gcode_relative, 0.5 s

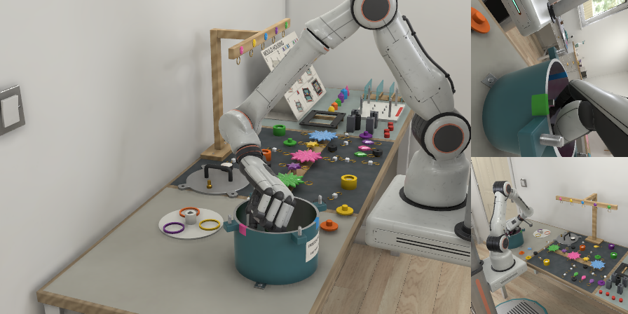R 375 370 69, 6 56 -83, -98 17 4, 0, tips 23 50 176, 23 81 178, 9 63 94, -14 59 84, -30 58 76. Base. Camera -167 1509 790, 43 -82 -37, -89 -46 -3

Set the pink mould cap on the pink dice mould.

G91 G1 X0.0 Y0.0 Z0.0 A0.0 B0.0 C0.0 S5.9
M100 (thumb) 0.5 -6.6 1.1
M100 (index) -0.1 5.6 1.2
